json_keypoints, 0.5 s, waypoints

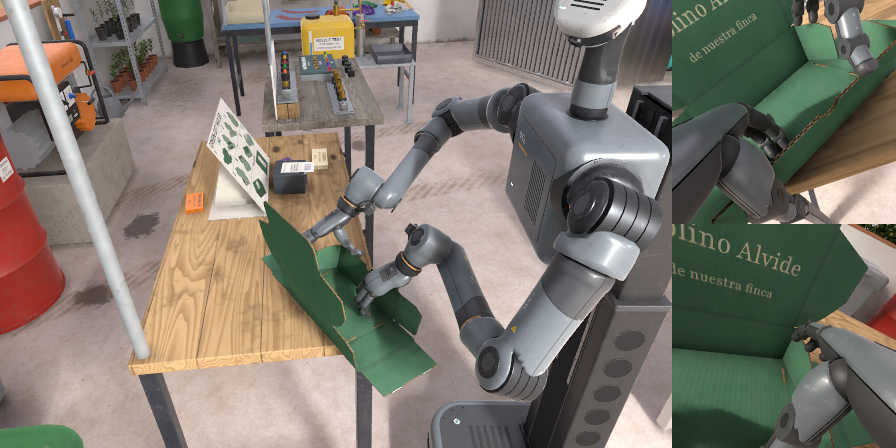R 534 -151 879, -3 24 -97, 99 15 1, 96, tips 17 -37 106, 32 129 106, 6 131 107, -20 130 104. L 407 -63 824, 2 -20 -98, -96 -29 4, 57, tips 17 -10 124, 27 -83 124, 6 -84 124, -16 -84 121. Base. Camera 451 849 1655, 5 -83 -55, -100 -4 -3
{"right": {"points": [536.6, -179.9, 995.8, 476.2, -159.3, 878.8, 590.9, -142.3, 880.1], "thumb": [16.7, -36.8, 106.4], "index": [31.8, 129.5, 106.1], "middle": [5.6, 130.8, 107.4], "ring": [-20.5, 130.2, 104.2]}, "left": {"points": [405.0, -39.0, 941.1, 370.3, -74.1, 825.1, 444.0, -51.8, 821.9], "thumb": [16.7, -9.9, 123.7], "index": [26.9, -82.9, 124.3], "middle": [5.6, -83.9, 124.3], "ring": [-15.9, -84.2, 121.0]}, "base": [0.0, 0.0, 0.000]}

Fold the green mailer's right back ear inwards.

{"right": {"points": [538.8, -180.1, 993.8, 478.2, -159.1, 876.9, 593.0, -142.3, 878.0], "thumb": [16.7, -31.8, 109.4], "index": [30.8, 124.5, 111.1], "middle": [5.6, 125.9, 112.3], "ring": [-19.4, 125.2, 108.2]}, "left": {"points": [408.3, -33.8, 927.7, 370.7, -73.0, 813.8, 445.2, -50.6, 808.2], "thumb": [17.1, -10.2, 122.9], "index": [26.7, -83.1, 124.3], "middle": [5.6, -83.2, 124.5], "ring": [-16.9, -92.8, 122.9]}}
